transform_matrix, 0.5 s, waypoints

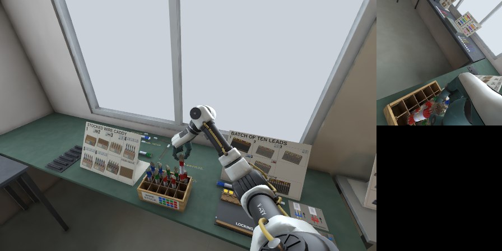R 492 -385 1073, 1 0 -100, 45 89 1, 10, tips 15 29 124, 15 63 125, 7 45 62, -10 43 56, -21 39 53. Base. Head -40 32. Camera 61 -63 1573, 65 -55 -53, -64 -76 0
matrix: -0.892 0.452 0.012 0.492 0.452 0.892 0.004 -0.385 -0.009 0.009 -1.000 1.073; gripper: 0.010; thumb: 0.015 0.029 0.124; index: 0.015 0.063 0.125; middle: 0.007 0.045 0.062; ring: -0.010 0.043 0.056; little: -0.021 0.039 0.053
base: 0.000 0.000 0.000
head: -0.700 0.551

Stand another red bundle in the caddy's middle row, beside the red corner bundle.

matrix: -0.892 0.452 0.017 0.493 0.452 0.892 0.012 -0.385 -0.009 0.018 -1.000 0.971; gripper: 0.000; thumb: 0.017 0.045 0.119; index: 0.018 0.047 0.120; middle: 0.007 0.045 0.063; ring: -0.011 0.042 0.056; little: -0.021 0.040 0.053
head: -0.698 0.551
